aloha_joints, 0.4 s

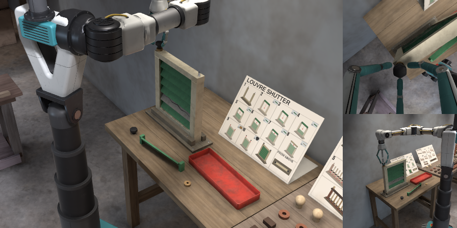R joints 89 19 -88 87 89 -91 -113, 626 -8 388, 0 1 -100, -100 -1 0, 43, tips 0 -29 199, 24 14 199, -24 14 199. Torso joints 510. Base. Camera -870 -965 1206, 71 42 -56, 52 -86 0
[1.552, 0.333, -1.541, 1.511, 1.549, -1.588, -1.972, 0.25, 0.000, -0.029, 0.199, 0.024, 0.014, 0.199, -0.024, 0.014, 0.199, 0.510, 0.000, 0.000, 0.000]

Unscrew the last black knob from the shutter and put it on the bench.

[1.541, 0.328, -1.532, 1.505, 1.540, -1.597, -0.992, 0.25, 0.000, -0.028, 0.199, 0.024, 0.014, 0.199, -0.024, 0.014, 0.199, 0.513, 0.000, 0.000, 0.000]
